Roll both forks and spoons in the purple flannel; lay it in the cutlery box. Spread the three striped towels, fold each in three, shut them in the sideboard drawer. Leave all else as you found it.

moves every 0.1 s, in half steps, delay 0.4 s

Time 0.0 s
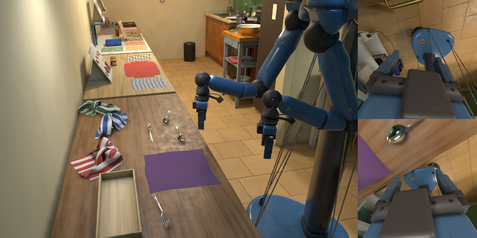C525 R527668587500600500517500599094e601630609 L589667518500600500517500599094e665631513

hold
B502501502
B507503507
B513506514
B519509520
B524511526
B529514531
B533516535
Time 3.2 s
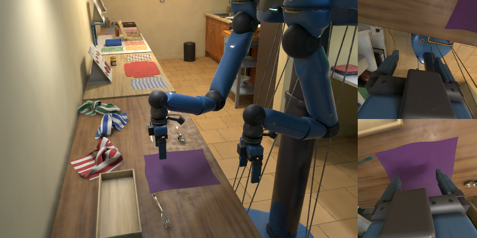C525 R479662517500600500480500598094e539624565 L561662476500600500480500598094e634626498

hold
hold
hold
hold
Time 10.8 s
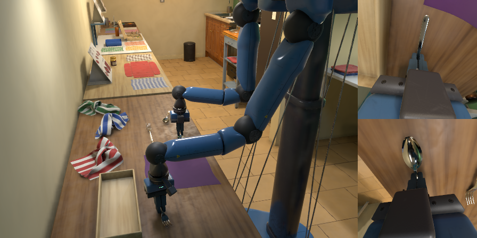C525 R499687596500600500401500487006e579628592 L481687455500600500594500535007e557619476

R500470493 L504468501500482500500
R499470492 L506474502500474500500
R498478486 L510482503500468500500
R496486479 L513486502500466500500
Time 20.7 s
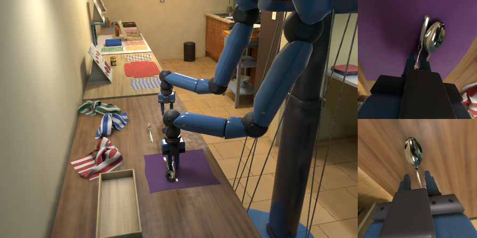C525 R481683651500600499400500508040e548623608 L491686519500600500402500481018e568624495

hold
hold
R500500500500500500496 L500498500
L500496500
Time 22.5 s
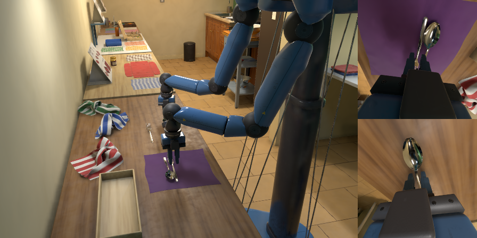C525 R481686651500600500400500509017e548623608 L492678518500600500402500481018e568624495

hold
R501500498500500500497
hold
hold
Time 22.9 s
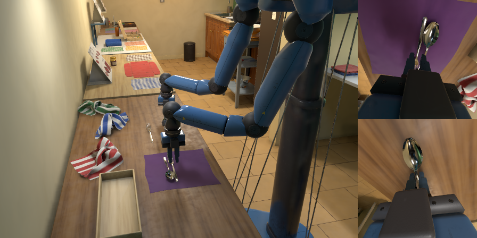C525 R481686651500600500400500509009e548623608 L492677518500600500402500481018e568624495

R500496500 L500498493500502500500
R500488500 L502498487500506500500
R500476497 L502496477500510500500
R499466494 L501494468500514500500
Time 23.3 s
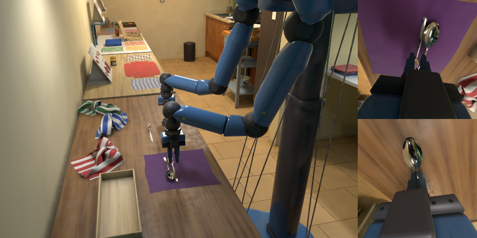C525 R481686651500600500400500509006e548623608 L492677518500600500402500481018e568624495

R500466490 L503494460500518500500
R502472484 L504496455500522500500
R502480474498496499500 L504496455500524500500
R500486463498494499500 L504494455500522500500
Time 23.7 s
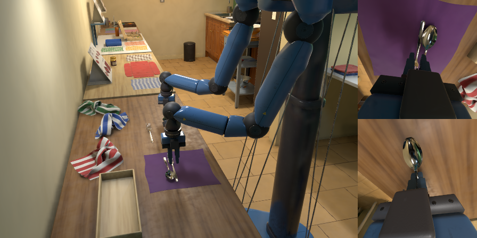C525 R481683651500600500400500509006e549623607 L492676514500600500401500486018e569624493

R500490450500494500500 L501494456498522499500
R501492436500494500500 L500496457498522499500
R501492423500494500500 L500496460500522500500
R501492413500494500500 L500496460500522500500
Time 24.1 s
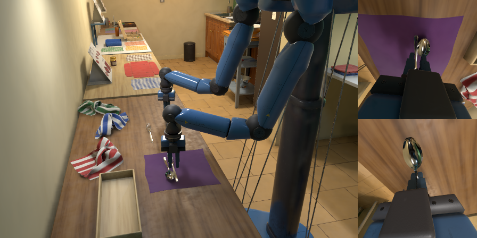C525 R481677646500600500400500507006e550624605 L492675505500600501400500503018e571625490

R501494406500492500500 L499496462500522500500
R502494401498492499500 L498496463500522500500
R501496398497494500500 L497498468499522502500
R501496396499494502500 L497498470499522502500
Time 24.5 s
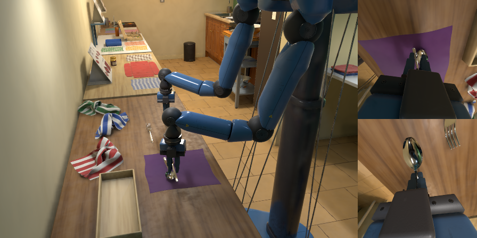C525 R481675631500600500400500502006e555626599 L492674495500600500402500521018e571625488

R501496396500494500500 L497498470498522499500
R503498400498494499500 L496498472498522499500
R504498405497494500500 L493500472500522500500
R503498410497494500500 L492500474500522500500
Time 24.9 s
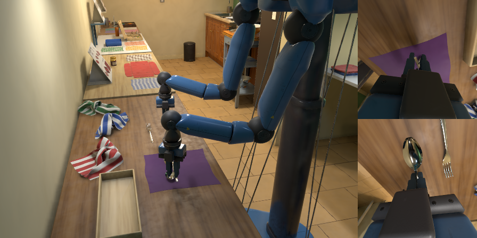C525 R481674611500600500400500498006e558627595 L492674488500600500406500535018e571625487

R502500414498494499500 L494500475500522500500
R504500415498494499500 L495500476500522500500
R505500414 L494500475500522500500
R505502411499496502500 L492500477500522500500
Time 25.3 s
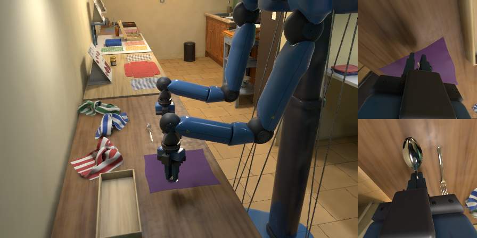C525 R481674586500600501400500492006e560627591 L490674481500600500415500553018e569624485

R506502409 L492500477500522500500
R507502408498496499500 L491500476499522502500
R506502409498496499500 L490500477499522502500
R505502414497496500500 L490500480500522500500
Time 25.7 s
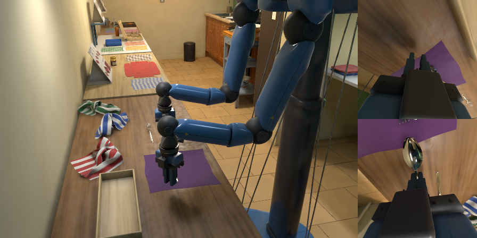C525 R482674569500600500401500489006e559627588 L489674476500600500424500565018e568624484

R506504419497496500500 L490502480500522500500
R506504422500496500500 L490502480500522500500
R506504429500496500500 L489502482500522500500
R504504438 L488502483500522500500
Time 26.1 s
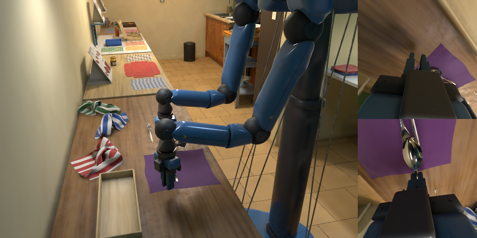C525 R483675549500600501401500486006e555626583 L487674471500600500437500577018e566623482

R504504448497496500500 L488502483500522500500
R505506456 L486502485500522500500
R505510466500498500500 L487502488500522500500
R502514474 L487502488499522502500
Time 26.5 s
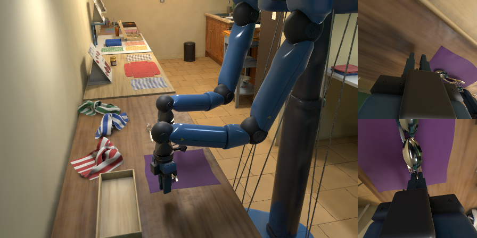C525 R484676530500600501402500483006e549623574 L484675466500600500453500588018e562622480

R500514480 L487502490499520502500
R502514487 L489504492500516500500
R502510494 L492502494500512500500
R501506498 L494500498500508500500
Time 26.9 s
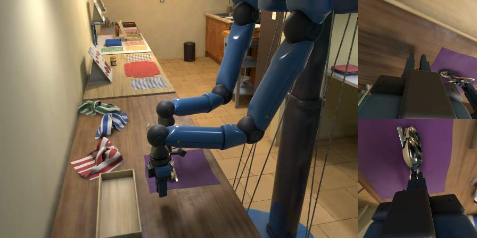C525 R485678521500600500402500481006e548622571 L481675463500600501467500594018e559621479

R501502498
hold
hold
hold
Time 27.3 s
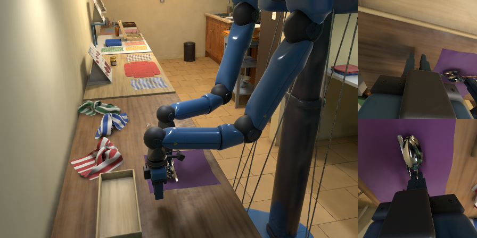C525 R485681518500600500402500481006e547621569 L479676461500600500479500598018e557619478

hold
R500502500
R500504500
R500506500
R500508500
R500508500
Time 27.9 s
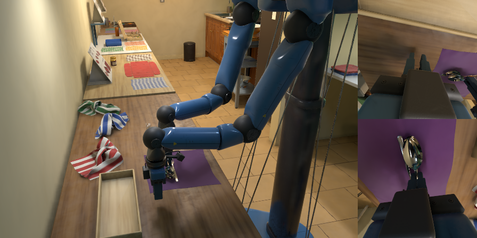C525 R485681518500600500402500481006e547621569 L478676461500600500481500598018e557619478

R500506500
hold
hold
hold
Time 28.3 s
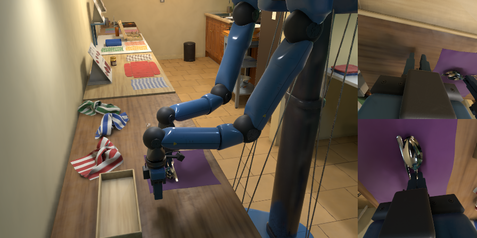C525 R485683518500600500402500481006e547621569 L478676461500600500481500598018e557619478

R500498500500500500514
hold
hold
R500500500
